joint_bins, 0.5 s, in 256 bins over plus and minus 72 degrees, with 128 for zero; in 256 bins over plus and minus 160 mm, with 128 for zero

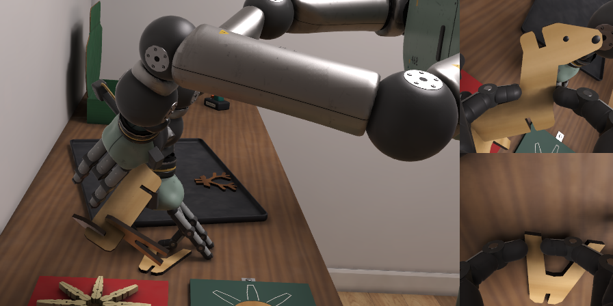R joints 89 -11 -124 50 -63 20 -16, 600 46 2, -1 -1 -100, -99 12 0, 11, tips 0 -17 129, 23 97 134, 0 11 130, -23 99 133. L joints 74 47 -65 75 -71 27 161, 644 178 208, 11 -75 -65, -79 -46 40, 29, tips 0 25 130, 23 -79 145, 0 -22 131, -23 -79 145. Torso joints 727. Base. Camera 590 1173 554, -9 -95 -30, -99 7 8

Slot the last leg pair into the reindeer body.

132 133 133 137 126 125 133 0 128 130 127 128 130 127 128 126 127 128 127 128 133 115 125 115 127 127 127 30 128 128 128 128 128 128 128 128 128 128 128 128 128 128 128 128
